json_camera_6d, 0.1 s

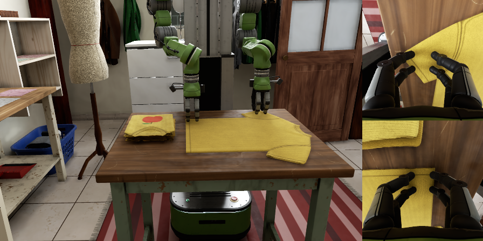R 47 -17 1185, 3 94 33, 2 -33 94, 29, tips 18 -23 147, 18 22 146, -18 22 146, -18 -22 146. L 348 -50 1247, 4 94 33, -2 34 -94, 32, tips 18 24 147, 18 -24 147, -18 -24 146, -18 24 147. Base. Camera 1182, -3 -94 -33
{"right": {"position": [0.047, -0.017, 1.185], "rotation": [-0.999, 0.028, 0.026, 0.016, -0.334, 0.942], "gripper": 0.029, "thumb": [0.018, -0.023, 0.147], "index": [0.018, 0.022, 0.146], "middle": [-0.018, 0.022, 0.146], "ring": [-0.018, -0.022, 0.146]}, "left": {"position": [0.348, -0.050, 1.247], "rotation": [0.999, -0.027, -0.031, -0.020, 0.336, -0.942], "gripper": 0.032, "thumb": [0.018, 0.024, 0.147], "index": [0.018, -0.024, 0.147], "middle": [-0.018, -0.024, 0.146], "ring": [-0.018, 0.024, 0.147]}, "base": [0.000, 0.000, 0.000]}

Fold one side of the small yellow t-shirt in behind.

{"right": {"position": [0.048, -0.014, 1.186], "rotation": [-0.999, 0.028, 0.027, 0.016, -0.332, 0.943], "gripper": 0.030, "thumb": [0.018, -0.023, 0.147], "index": [0.018, 0.023, 0.147], "middle": [-0.018, 0.023, 0.147], "ring": [-0.018, -0.023, 0.147]}, "left": {"position": [0.349, -0.046, 1.248], "rotation": [0.999, -0.027, -0.031, -0.020, 0.335, -0.942], "gripper": 0.032, "thumb": [0.018, 0.024, 0.147], "index": [0.018, -0.023, 0.146], "middle": [-0.018, -0.024, 0.146], "ring": [-0.018, 0.023, 0.146]}, "base": [0.000, 0.000, 0.000]}
